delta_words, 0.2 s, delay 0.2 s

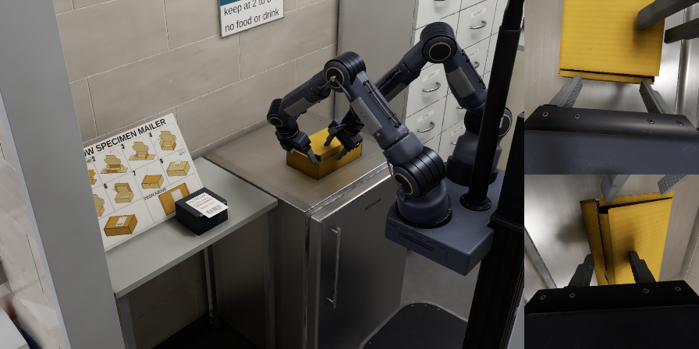R 221 1034 1795, -34 86 38, -58 -51 64, 54. L 112 1041 1779, 34 88 32, 69 0 -72, 90. Base. Camera 1122, -1 53 85, 100 2 0

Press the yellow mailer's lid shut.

R right 3 down 21 near 4 tipaway 0 close 1 L right 1 down 7 tipleft 1 close 1 B500500500
